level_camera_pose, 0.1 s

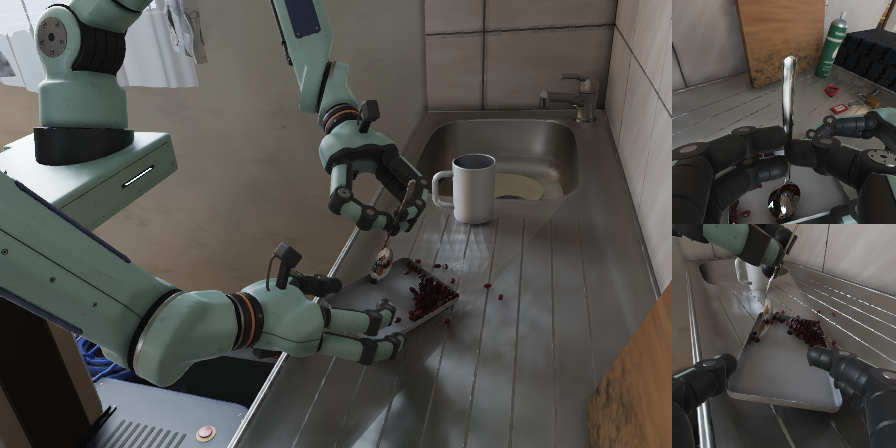R -16 430 579, 67 43 61, 65 8 -76, 86, tips 0 -60 176, 15 32 177, -15 65 178. L 41 345 633, 30 47 -83, -87 -22 -44, 0, tips 0 12 159, 15 -7 160, -15 -7 160. Camera 469, -5 47 88, 99 11 0
R496608395567543561565508424086t500500500i500500500m500500500 L510586408530547417413478456000t500500500i500500500m500500500

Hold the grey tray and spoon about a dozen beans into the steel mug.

R496608395567543561565508424071t500523499m500466498 L511586407528552419413478456000t500496498i500502499m500503498
